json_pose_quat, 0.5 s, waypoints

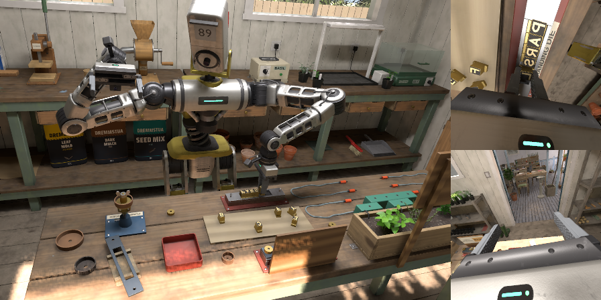R 367 -346 1296, 98 2 -21, 4 -100 8, 110. L 316 163 879, 0 0 -100, -100 1 0, 21. Base. Camera 1263 -335 1616, -83 29 -48, 28 96 9
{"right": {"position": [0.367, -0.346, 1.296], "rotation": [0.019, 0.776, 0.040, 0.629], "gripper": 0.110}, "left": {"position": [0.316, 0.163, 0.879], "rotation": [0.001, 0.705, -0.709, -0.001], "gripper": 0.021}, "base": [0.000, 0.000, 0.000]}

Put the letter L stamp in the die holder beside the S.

{"left": {"position": [0.315, 0.161, 0.870], "gripper": 0.012}}
